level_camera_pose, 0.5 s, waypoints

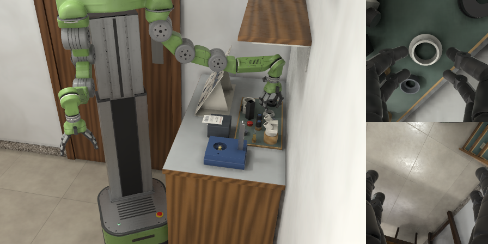R -473 1031 1398, 0 100 0, 95 0 30, 126, tips 18 -74 147, 18 74 147, -18 74 147, -18 -74 147. L 468 1086 1846, 0 100 0, 92 0 38, 50, tips 18 33 146, 18 -33 147, -18 -33 147, -18 33 147. Base. Camera 1155, -1 54 84, 100 1 0
R382758599500600500595500530126t500500500i500500500m500500500r500500500 L617772712500600500592500538050t500500500i500500500m500500500r500500500 B500500500

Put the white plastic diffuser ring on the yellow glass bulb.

R382758600500600500595500530126 L616781711500600500592500539050
